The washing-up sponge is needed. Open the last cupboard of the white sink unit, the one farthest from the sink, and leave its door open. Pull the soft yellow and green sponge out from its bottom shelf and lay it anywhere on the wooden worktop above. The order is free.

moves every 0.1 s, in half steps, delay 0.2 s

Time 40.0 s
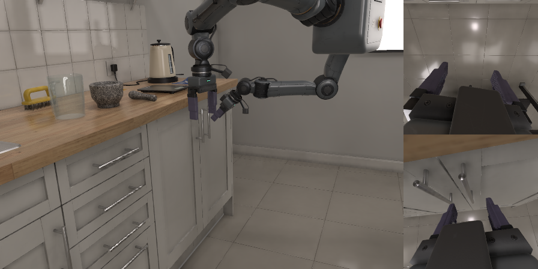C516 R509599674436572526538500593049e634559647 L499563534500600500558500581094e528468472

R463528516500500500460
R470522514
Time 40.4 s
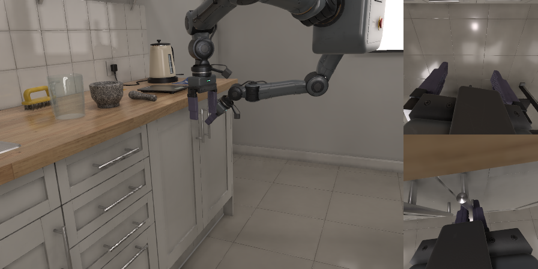C516 R502604676436572526538500593013e626556647 L500563534500600500558500581094e528468472

hold
hold
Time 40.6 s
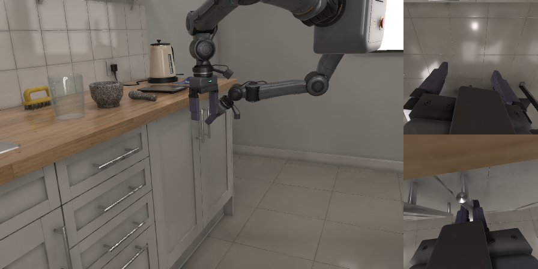C516 R502604676435571527538500593013e626556647 L500563534500600500558500581094e528468472

R502514507500498497500
R523514501500494497500
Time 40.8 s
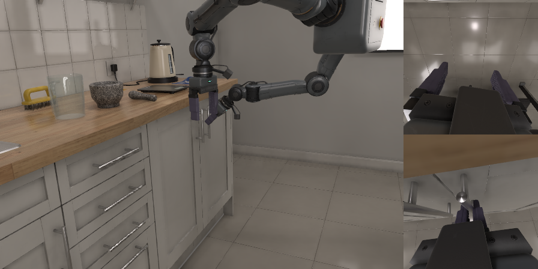C516 R502604676435571527538500593013e626556647 L500563534500600500558500581094e528468472

R545514493498492496500
R564514489498492496500
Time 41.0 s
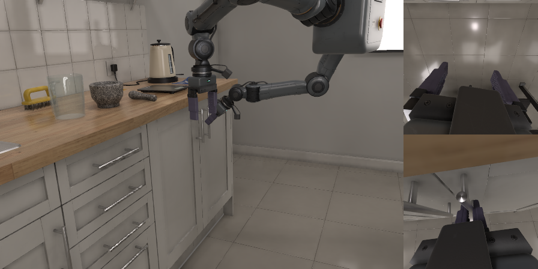C516 R503604676434571525535500593012e629558647 L499563534500600500558500581094e528468472

R578514488500492497500
R590514490500492497500
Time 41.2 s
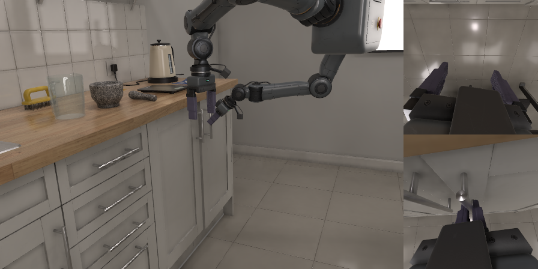C516 R508604674433571522532500595012e634560647 L499563534500600500558500581094e528468472

R601514491498492496500
R610514496498490496500
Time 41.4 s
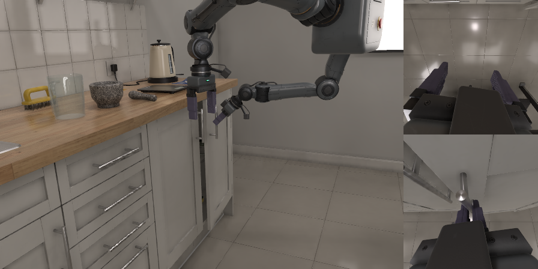C516 R519604672431570518526500597012e644562646 L499563534500600500558500581094e528468472

R614514505500490494500
R614514510500490494500
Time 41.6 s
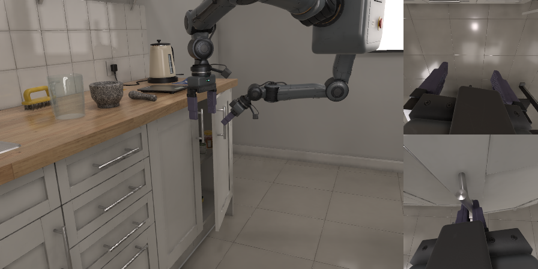C516 R528604670430570516522500598012e655563645 L499563534500600500558500581094e528468472

R612514519500490494500
R614514526500490494500
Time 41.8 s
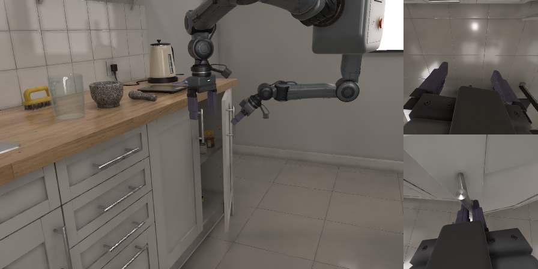C516 R539604670430570512517500599012e666563644 L499563534500600500558500581094e528468472

R612514534500490494500
R610514540500490494500
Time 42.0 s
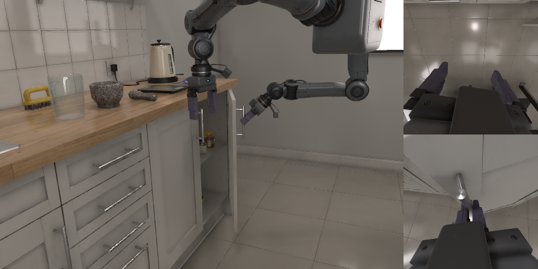C516 R551604671429570508511500599012e676562644 L499563534500600500558500581094e528468472

R606514548500492494500
R602514552501492493500
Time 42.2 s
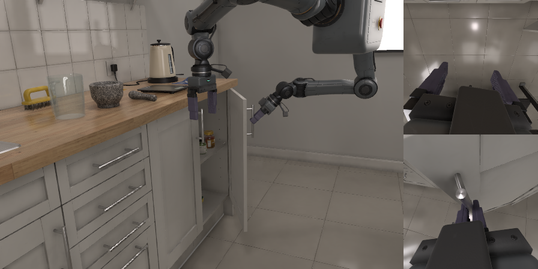C516 R566604674428570502503500600012e686559646 L499563534500600500558500581094e528468472

R599514560501492493500
R595514567501492493500
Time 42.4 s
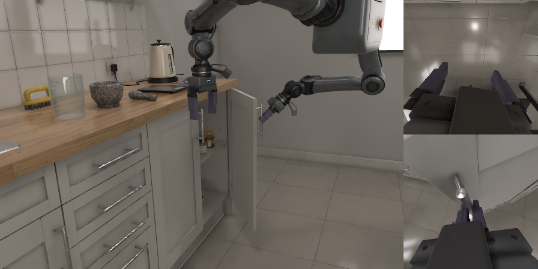C516 R574604677428570499499500600012e695554649 L499563534500600500558500581094e528468472

R591514572501492493500
R586514578501492493500
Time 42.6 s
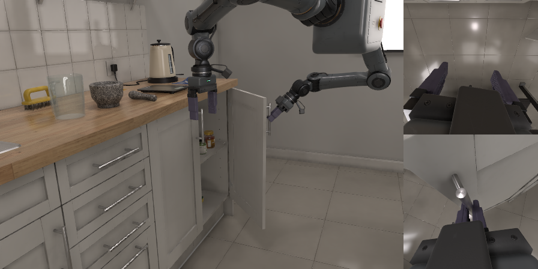C516 R585604682429570495493500600012e702549653 L500563534500600500558500581094e528468472

R579514583501492493500
R576514587501494493500
